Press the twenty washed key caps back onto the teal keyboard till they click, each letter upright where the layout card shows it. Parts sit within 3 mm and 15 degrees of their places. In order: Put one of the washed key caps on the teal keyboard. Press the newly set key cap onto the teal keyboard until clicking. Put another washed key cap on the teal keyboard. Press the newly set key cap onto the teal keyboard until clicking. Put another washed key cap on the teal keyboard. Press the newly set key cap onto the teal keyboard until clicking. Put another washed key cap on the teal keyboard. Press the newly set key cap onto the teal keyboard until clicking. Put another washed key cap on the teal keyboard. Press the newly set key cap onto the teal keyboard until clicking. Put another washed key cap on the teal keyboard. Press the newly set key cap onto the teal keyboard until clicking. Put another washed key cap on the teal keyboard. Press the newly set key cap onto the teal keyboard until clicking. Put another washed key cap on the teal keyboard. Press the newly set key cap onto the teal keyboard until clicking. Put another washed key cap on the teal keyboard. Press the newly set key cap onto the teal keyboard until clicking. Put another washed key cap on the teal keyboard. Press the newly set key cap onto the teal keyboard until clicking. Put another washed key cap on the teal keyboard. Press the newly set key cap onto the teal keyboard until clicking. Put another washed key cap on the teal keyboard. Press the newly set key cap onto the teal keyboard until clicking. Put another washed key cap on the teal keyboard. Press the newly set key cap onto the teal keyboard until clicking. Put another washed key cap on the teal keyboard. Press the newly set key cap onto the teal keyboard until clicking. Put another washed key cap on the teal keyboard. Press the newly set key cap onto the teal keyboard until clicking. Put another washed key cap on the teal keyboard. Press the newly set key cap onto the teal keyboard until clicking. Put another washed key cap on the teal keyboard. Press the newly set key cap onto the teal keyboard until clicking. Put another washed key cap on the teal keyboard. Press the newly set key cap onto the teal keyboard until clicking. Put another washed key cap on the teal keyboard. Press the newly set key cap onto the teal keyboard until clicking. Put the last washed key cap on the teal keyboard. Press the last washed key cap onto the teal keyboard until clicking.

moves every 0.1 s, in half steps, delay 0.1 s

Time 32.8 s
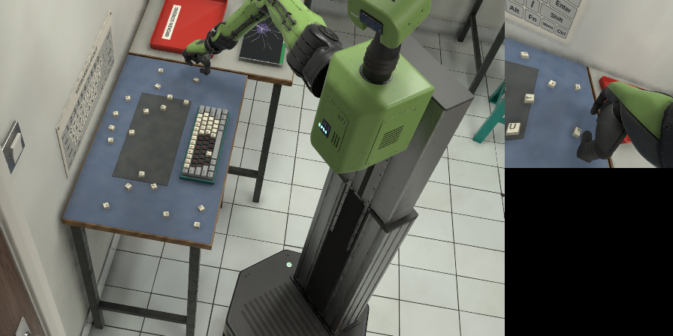C552 R490865633503600499422503563021t517522606i517572608m506543574r490541566e543758592

hold
R498500499
hold
R500510500500500500500e500512500
R500526500e500528500
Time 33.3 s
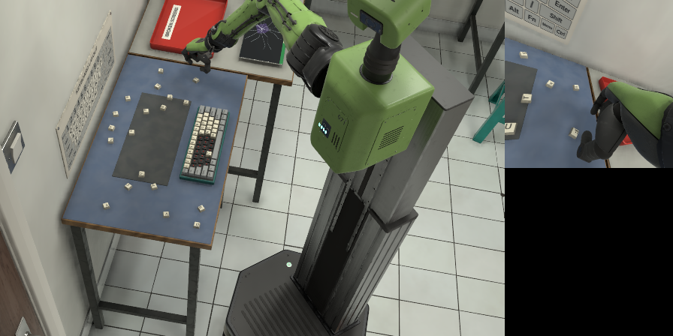C552 R490865634503600499422503563021t517522606i517572608m506543574r490541566e543759591

R500542500e503544499
R498548499e503550499
R498544499e500544500
R500532500e497532501
